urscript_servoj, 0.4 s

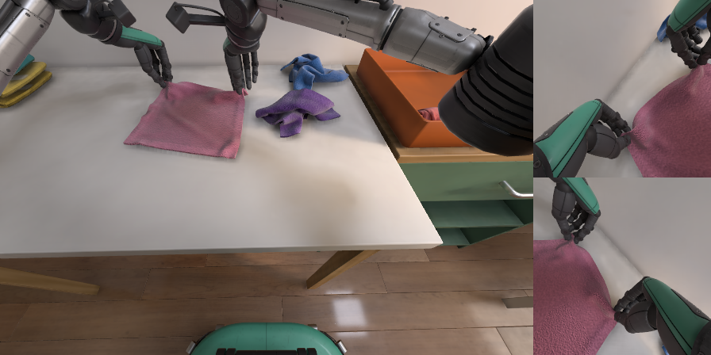R joints 118 7 -90 64 68 -65 45, 713 70 838, 4 0 -100, 96 28 3, 0, tips 15 41 124, 21 53 126, 3 50 125, -12 47 122, -28 49 109. L joints 94 40 -48 67 68 -72 -5, 749 270 836, 4 -2 -100, -93 38 -4, 1, tips 16 -39 124, 23 -53 126, 4 -56 126, -12 -47 122, -28 -50 109. Torso joints 82. Base. Head 0 32. Camera 245 0 1087, 59 0 -80, 0 -100 0
servoj([2.0573, 0.1281, -1.5640, 1.1113, 1.1868, -1.1390, 0.7890]) # right
rq_move(255) # right
set_thumb([0.015, 0.041, 0.124]) # right
set_index([0.021, 0.053, 0.126]) # right
set_middle([0.003, 0.050, 0.125]) # right
set_ring([-0.012, 0.047, 0.122]) # right
set_little([-0.028, 0.049, 0.109]) # right
servoj([1.6413, 0.6965, -0.8384, 1.1654, 1.1820, -1.2612, -0.0873]) # left
rq_move(252) # left
set_thumb([0.016, -0.039, 0.124]) # left
set_index([0.023, -0.053, 0.126]) # left
set_middle([0.004, -0.056, 0.126]) # left
set_ring([-0.012, -0.047, 0.122]) # left
set_little([-0.028, -0.050, 0.109]) # left
set_torso([0.082])
set_base([0.000, 0.000, 0.0000])
set_head([-0.0014, 0.5590])

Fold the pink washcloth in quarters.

servoj([2.0987, 0.2186, -1.5454, 1.3139, 1.1249, -1.1621, 0.9011]) # right
set_thumb([0.020, 0.076, 0.105]) # right
set_index([0.019, 0.031, 0.116]) # right
set_middle([0.005, 0.041, 0.120]) # right
servoj([1.5910, 0.8032, -0.7731, 1.3497, 1.2268, -1.2531, -0.0496]) # left
rq_move(255) # left
set_thumb([0.019, -0.072, 0.107]) # left
set_index([0.019, -0.033, 0.116]) # left
set_middle([0.005, -0.045, 0.120]) # left
set_little([-0.028, -0.049, 0.109]) # left
set_base([0.000, 0.000, 0.0001])
